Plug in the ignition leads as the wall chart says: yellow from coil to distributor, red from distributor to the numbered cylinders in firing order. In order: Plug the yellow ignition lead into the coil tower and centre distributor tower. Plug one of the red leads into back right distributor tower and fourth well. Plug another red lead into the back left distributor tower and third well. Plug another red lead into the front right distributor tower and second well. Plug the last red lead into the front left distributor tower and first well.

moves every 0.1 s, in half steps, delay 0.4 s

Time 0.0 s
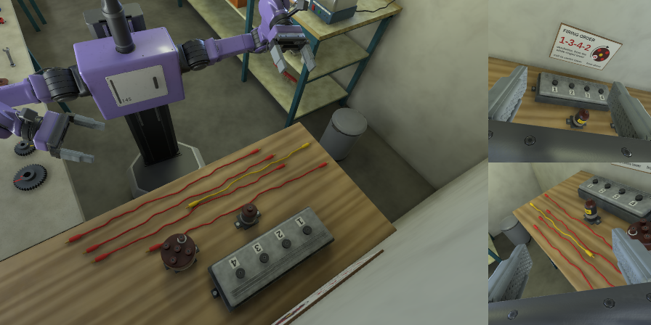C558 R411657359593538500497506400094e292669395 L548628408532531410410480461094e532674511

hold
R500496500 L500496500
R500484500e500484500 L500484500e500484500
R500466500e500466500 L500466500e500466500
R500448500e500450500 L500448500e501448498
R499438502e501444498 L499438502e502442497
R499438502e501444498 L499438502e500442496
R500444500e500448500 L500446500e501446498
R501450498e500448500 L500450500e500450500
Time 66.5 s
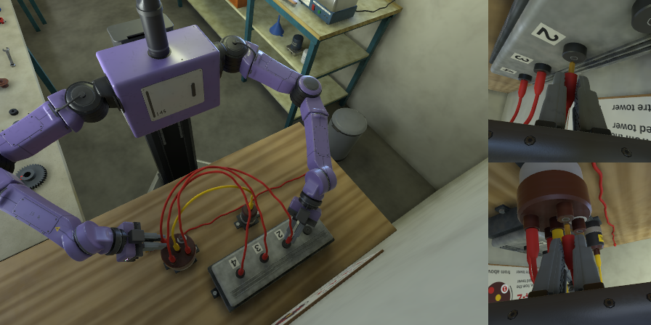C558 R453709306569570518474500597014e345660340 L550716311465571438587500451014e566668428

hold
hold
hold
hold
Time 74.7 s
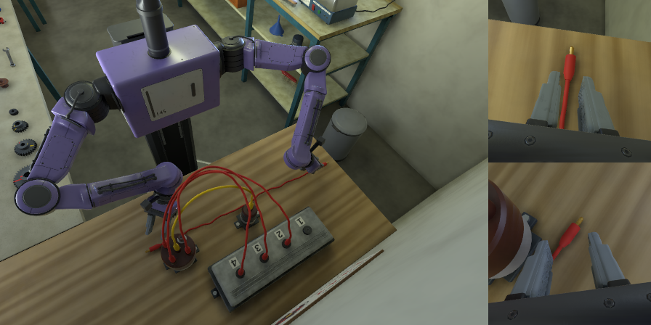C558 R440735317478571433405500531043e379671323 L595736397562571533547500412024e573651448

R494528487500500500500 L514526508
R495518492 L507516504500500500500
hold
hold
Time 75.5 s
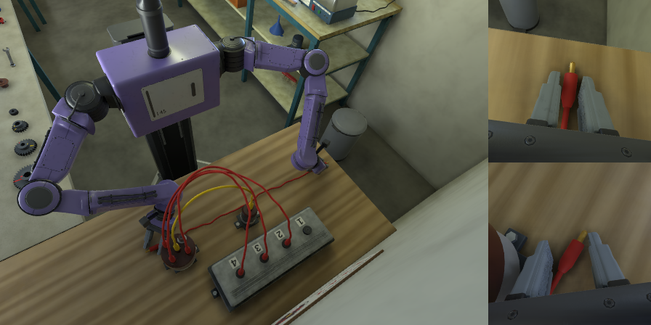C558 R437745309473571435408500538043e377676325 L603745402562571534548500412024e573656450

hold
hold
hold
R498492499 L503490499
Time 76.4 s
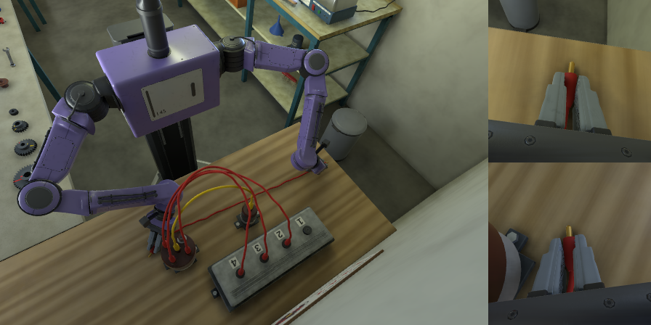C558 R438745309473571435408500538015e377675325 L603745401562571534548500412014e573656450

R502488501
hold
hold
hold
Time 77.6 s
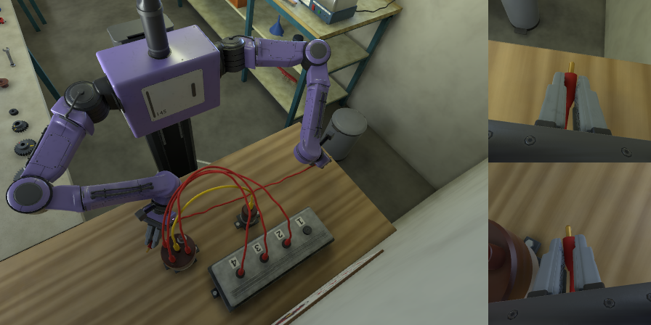C558 R438731310474573437409502541014e374669324 L601730400560574532549499413014e573649456

R499456513520524468500 L480438441473488525500
R499460513518524467500 L480446436472488527500
R499464513518522467500 L481452435472488527500
R500466512518522467500 L484458434472488527500
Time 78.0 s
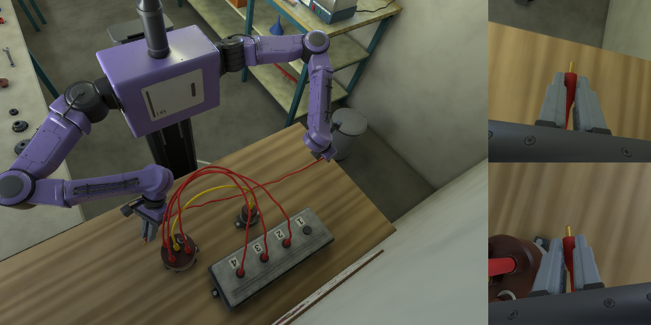C558 R438721313481583448416514553014e366667327 L597716394547585524555493417014e573646461

R501468510518524467500 L486462435473488525500
R503472511518524467500 L487468433472488527500
R504474509518524467500 L487474433472488527500
R502476508520522468500 L489478434470488526500
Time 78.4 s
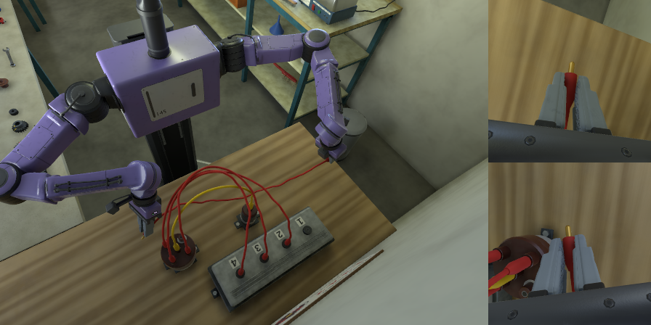C558 R438714315492591460429523566014e358666331 L594706383531594511563489423014e573644460

R503476507521524466500 L487480436471488524500
R504480505519524465500 L488484439471488524500
R507482504518524467500 L487490441472488527500
R508484502518522467500 L489494442472488527500
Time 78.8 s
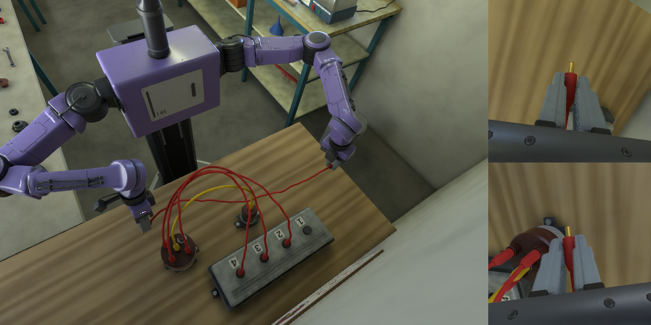C558 R438708317506595470444528578014e351664335 L592700371515599497570488430014e573644456

R510484504518522467500 L489498442470488526500
R509486501519524465500 L487502445470488526500
R512488500519524465500 L485504448470488526500
R513490498519524465500 L483508452473488525500
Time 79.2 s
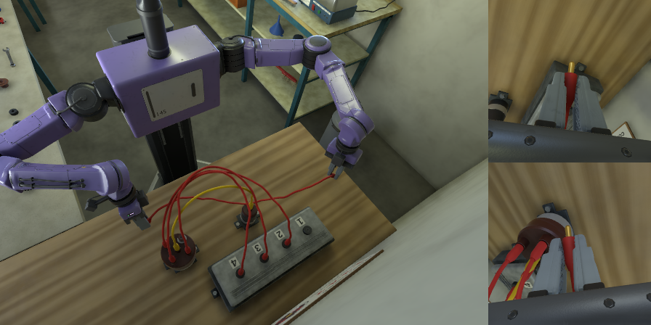C558 R438705318520596479460528587014e344660341 L590698361502598483576487437014e573646453

R515492498518522467500 L482512454473488526500
R518494494518522467500 L479518454472488527500
R520494494518524467500 L476520455470488526500
R524498491518524467500 L472526454470488526500
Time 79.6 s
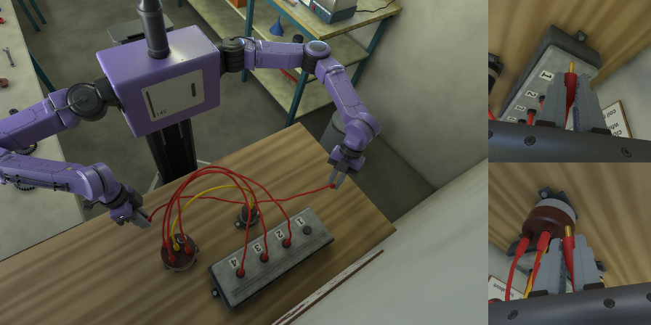C558 R440702318539591486481523595014e338654348 L587698350487592463583490445014e573650451

R531500491518524467500 L465532453474488524500
R542508488516520470500 L455542447481492516500
R556514485515516476500 L448548443489496510500e494536468
R567524482509510485500 L449548441
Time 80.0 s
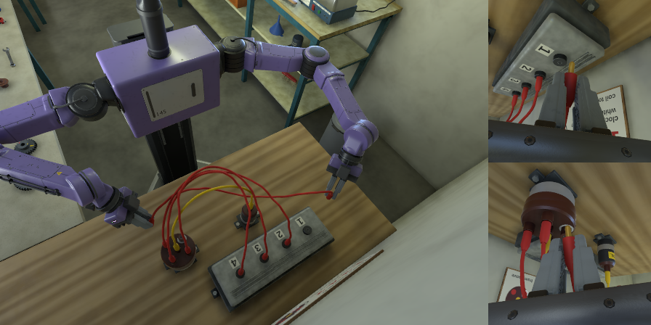C558 R443701318555583489499514599014e334651353 L583700342476582447588496453014e573655451

R573528481 L459542444
R565528486 L472532454
R549524493 L481524465
R528514496 L491514480
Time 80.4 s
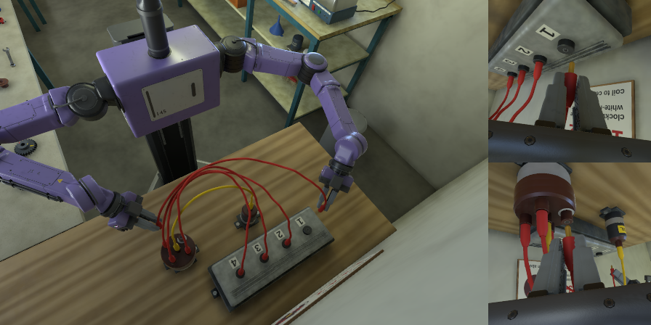C558 R450702316568573489513503599014e335652352 L576707333470571436591500458014e573661449

R512506500 L494506491
hold
hold
hold
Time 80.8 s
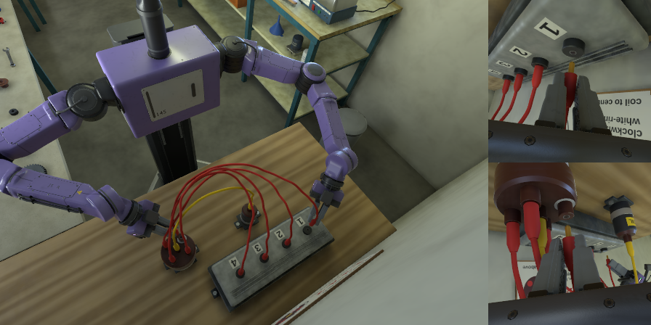C558 R462707313570571489515500599014e343661342 L570713324470571436591501458014e571664441

hold
hold
R500500500
R500502500 L500500500
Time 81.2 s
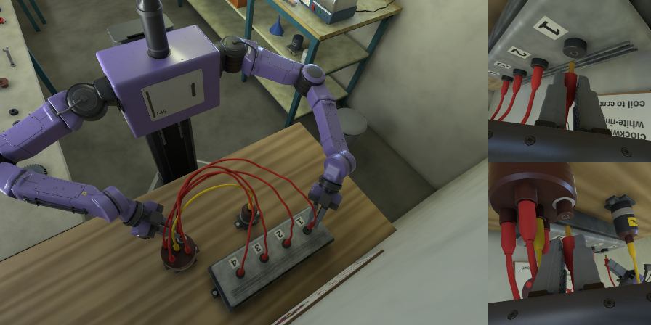C558 R463708313570571489515500599014e344662341 L570714323470571436591500458014e571665440

R501508498 L500508500
R503518499499500497500 L501516498
R503522499 L501520498
R501522498 L501520498
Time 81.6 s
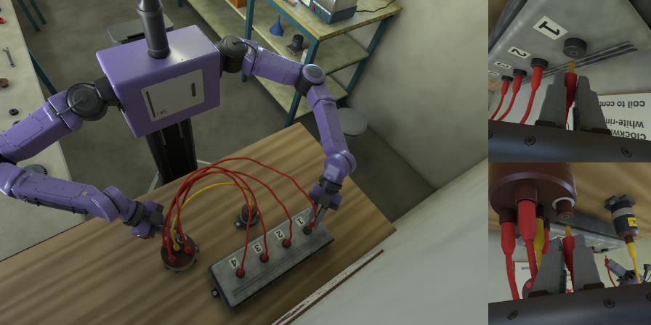C558 R463708313570571489515500599014e344662341 L570714323470571436591500458014e571665440

R499518497 L502518501
R498516499 L501516503
R500514500
L500510500
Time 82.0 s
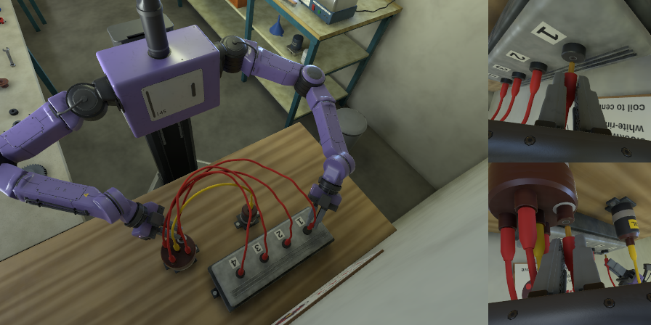C558 R464710313570570489515500599014e344663341 L570716323470571436591500458014e570666439

R500508500502500501500
hold
hold
R503506499 L503522499505500503500
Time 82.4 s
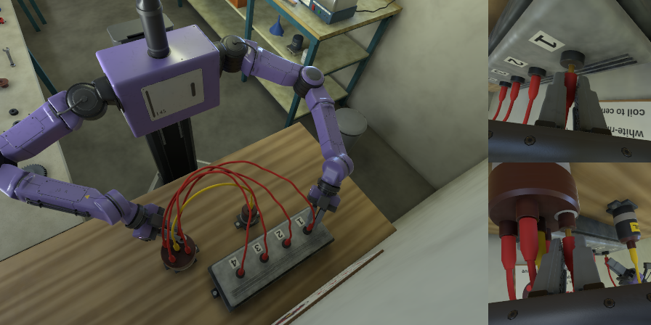C558 R463712313571569488515501599014e344664341 L570718323470570435591500458014e570667439

L503536499510500504500
R504506498 L503546499513500498500
L501548498513500489500
L501550498507500488500
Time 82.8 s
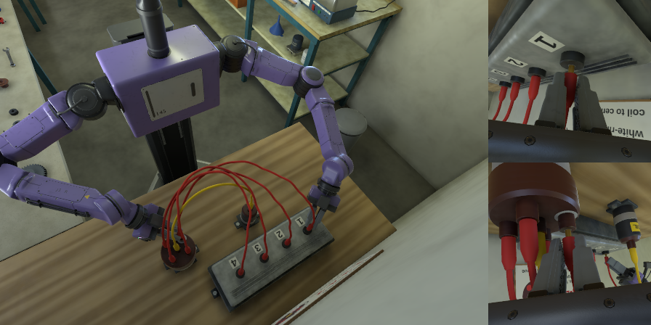C558 R463712313572569488515501599014e344663341 L570718323470570435591500458014e570667439

R505510496 L502546501501500491500
R505520496500500504500 L504542500498500499500
R505534496498500508500 L506538501501500506500
R505540496500500512500 L505524499
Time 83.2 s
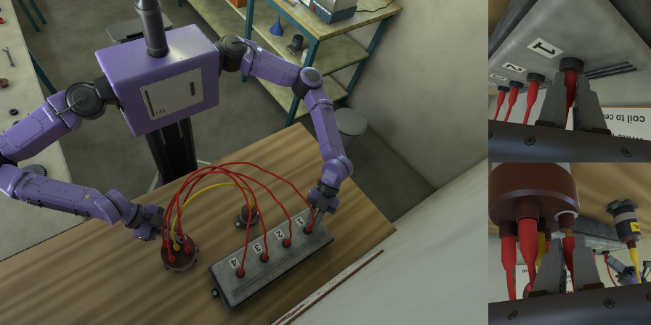C558 R463712313572569488515501599014e345664341 L570720322470572437591501458014e570667437

R503538495508500514500 L504510498
R501538494514500511500 L502504497
R499536495514500504500 L502502497
R498530496505502499500
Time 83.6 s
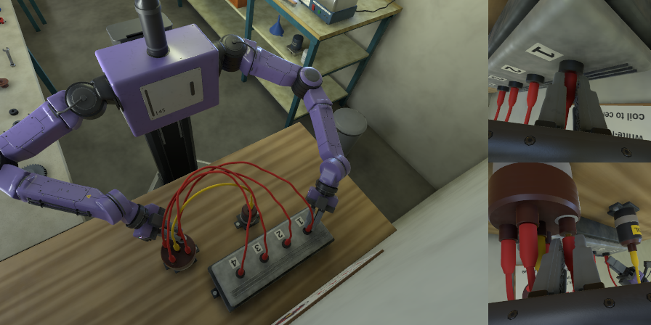C558 R463714313571569487515503599014e345664341 L570721323471569434591498459014e570669439

R499528497499502497500
R499516497498502503500 L501500498
R501504498
R501496498 L500496500
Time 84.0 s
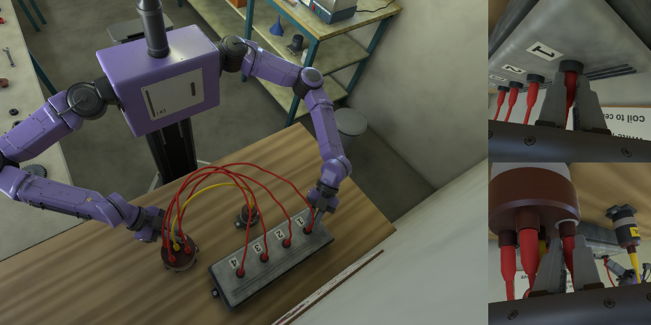C558 R464715313571570491514499599014e345665341 L570721323471570435591500458014e570668439

R501490498 L500494500
R503488499500500500500 L502494501500500500500
hold
hold
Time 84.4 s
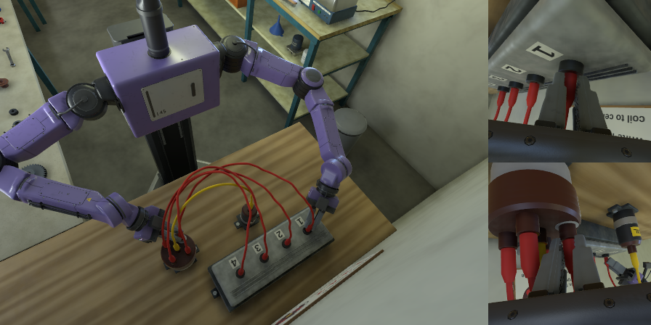C558 R464716313572569489515500599014e345664341 L570721323471571436591500458014e570668439

hold
hold
hold
R502490501498500496510 L500494500499500502510
R502490501498500496506
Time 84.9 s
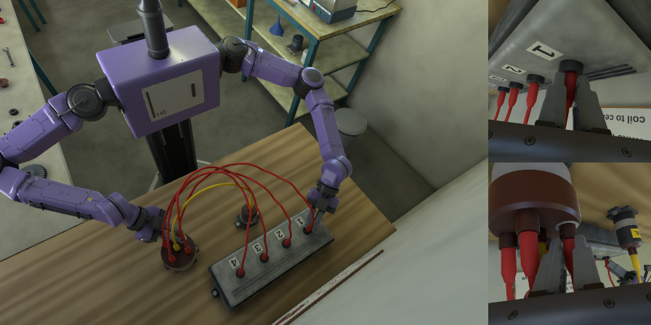C558 R464716313570571490515499599014e345664341 L570721323471571436591500458014e570667439

hold
hold
R483496501 L506496513
R455486508 L519486542
R426470513 L532470574
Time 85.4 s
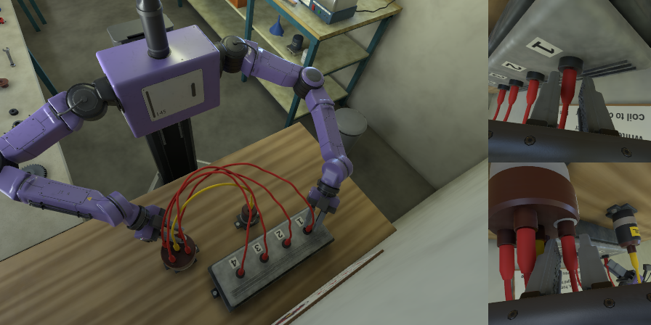C558 R464715313570570490515500599024e345664341 L570720322470571436591500458024e570667439

R403456516 L542456596
R397446515 L544444600
R400440509 L544440597
R414438506 L539440582
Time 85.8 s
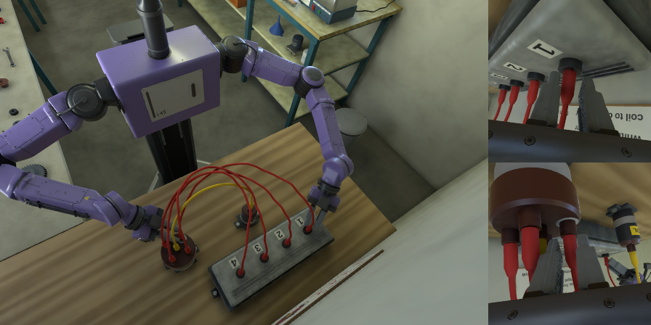C558 R461714313571570489515500599020e343662343 L571720325470571436591501458024e571667441

R431444502 L531446568
R452458501 L520460545
R475476499 L510478522
L503492507
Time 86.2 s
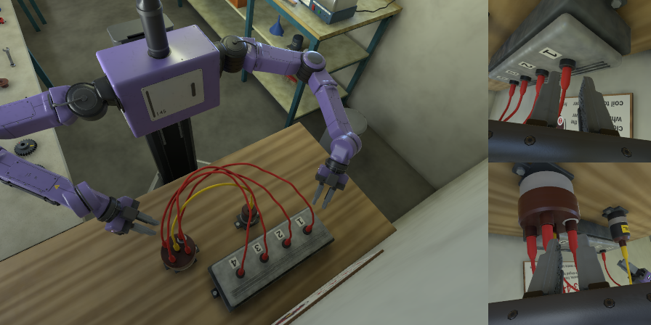C558 R444705315571570489515500599020e332648358 L579711341470570436591500458024e573662457

hold
hold
hold
hold
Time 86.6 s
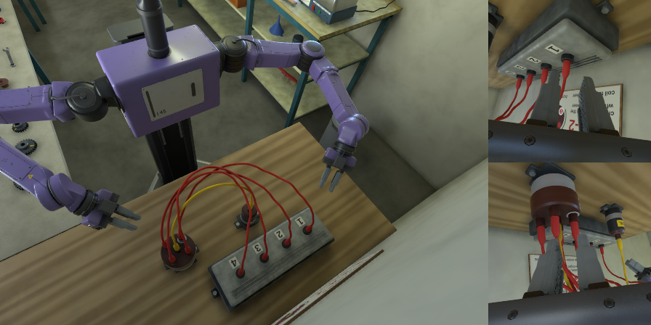C558 R434697316571570489515500599020e328642369 L583703351470570436591500458024e573659465

hold
hold
hold
hold
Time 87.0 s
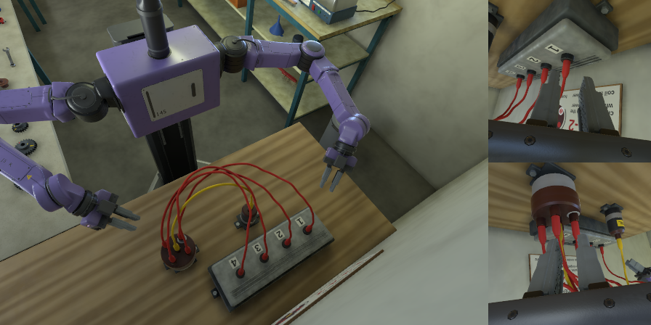C558 R434697316571570489515500599020e328642369 L583703351470571436591500458024e573659466

hold
hold
hold
hold
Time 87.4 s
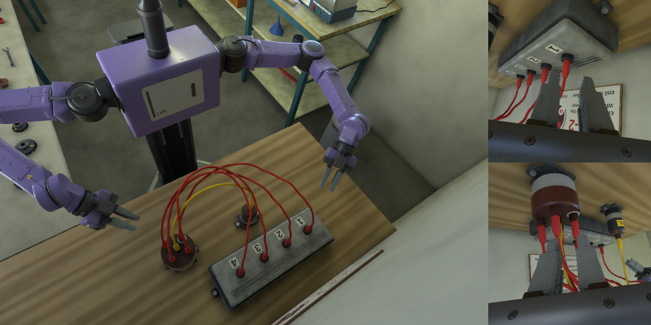C558 R434697316571570489515500599020e328642369 L583703351470571436591500458024e573659466

hold
hold
hold
hold
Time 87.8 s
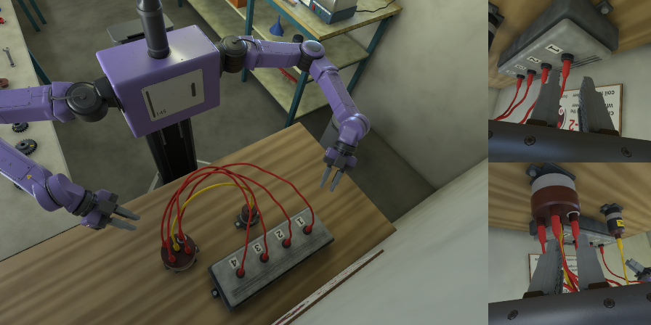C558 R434697316571570489515500599020e328642369 L583703351470571436591500458024e573659466

hold
hold
hold
hold
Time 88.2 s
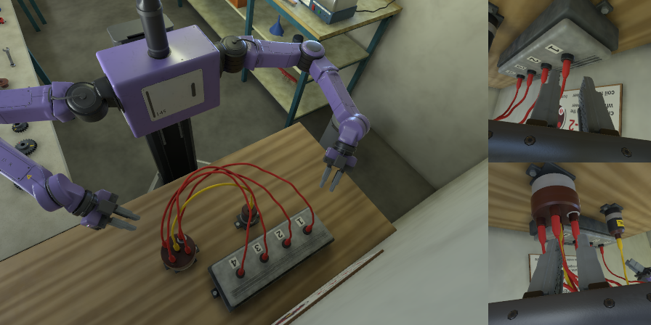C558 R434697316571570489515500599020e328642369 L583703351470571436591500458024e573659466

done
